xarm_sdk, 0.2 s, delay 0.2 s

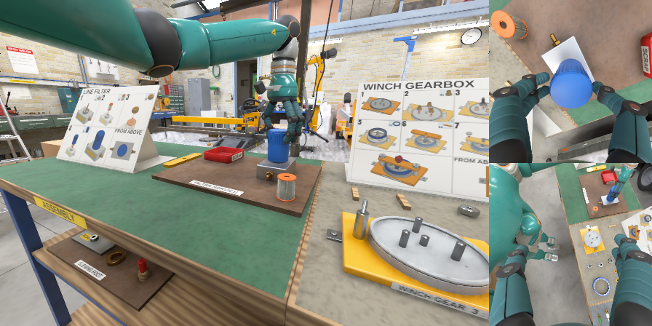R 366 -109 467, -10 62 -78, 99 17 1, 126, tips 0 -75 146, 12 74 147, -12 74 147. L 593 366 125, 0 0 -100, 22 98 0, 63, tips 0 41 145, 12 -39 146, -12 -39 146. Base. Head 46 17. Camera 173 67 205, 66 69 -30, 72 -70 0
right.set_servo_cartesian([366.3, -108.8, 466.7, 179.6, -38.7, 99.8])
right.set_gripper_position(850)
right.move_thumb(0.0, -74.9, 145.6)
right.move_index(11.5, 73.6, 146.7)
right.move_middle(-11.5, 73.6, 146.7)
left.set_servo_cartesian([592.6, 366.1, 124.9, -180.0, 0.0, 167.3])
left.set_gripper_position(426)
left.move_thumb(0.0, 41.0, 144.9)
left.move_index(11.5, -39.1, 146.3)
left.move_middle(-11.5, -39.4, 146.4)
base.move(0.0, 0.0, 0.0)
head.move(45.9, 17.4)

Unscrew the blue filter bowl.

left.set_servo_cartesian([592.5, 366.3, 125.8, -179.8, 0.2, 111.7])
left.set_gripper_position(428)
left.move_thumb(0.0, 41.7, 144.9)
left.move_index(11.5, -40.0, 146.3)
left.move_middle(-11.5, -39.8, 146.4)
base.move(-0.1, -0.2, 0.0)
head.move(45.8, 17.3)
